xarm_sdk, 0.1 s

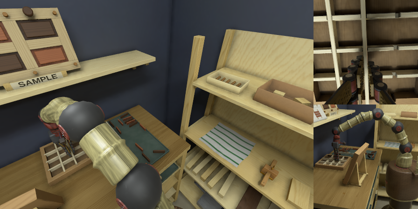R 706 -104 59, -1 0 -100, -35 -94 0, 7. Base. Camera 21 113 771, 38 -71 -59, -88 -48 1
arm.set_servo_cartesian([706.0, -103.8, 59.3, 179.8, 0.3, -20.6])
arm.set_gripper_position(46)
base.move(0.0, 0.0, 0.0)

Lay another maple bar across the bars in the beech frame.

arm.set_servo_cartesian([705.7, -103.5, 52.6, 179.8, 0.4, -20.6])
arm.set_gripper_position(2)
base.move(0.1, -0.1, 0.0)
